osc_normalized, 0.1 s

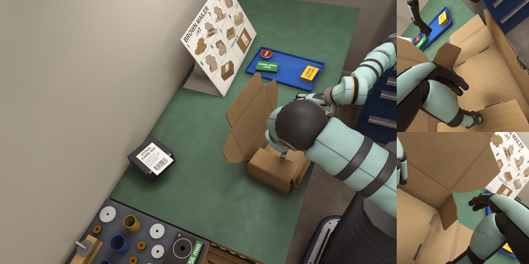R 396 -133 119, 2 6 -100, 96 -29 0, 81, tips 13 -25 94, 18 104 95, 4 104 96. L 418 15 83, -5 15 -99, -33 93 15, 39, tips 12 -12 105, 18 -63 105, 3 -64 105. Base. Camera 247 565 996, 41 -43 -81, -83 -54 -13

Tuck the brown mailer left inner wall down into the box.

[0.001, 0.002, 0.000, 0.000, 0.000, 0.000, -1.00, 0.000, 0.000, 0.000, 0.000, 0.000, 0.000, 0.000, 0.000, 0.000, 0.002, 0.021, 0.048, 0.000, 0.000, 0.000, 0.02, 0.002, -0.006, -0.003, 0.000, 0.000, 0.000, 0.000, 0.000, 0.000, 0.000, 0.000, 0.000]
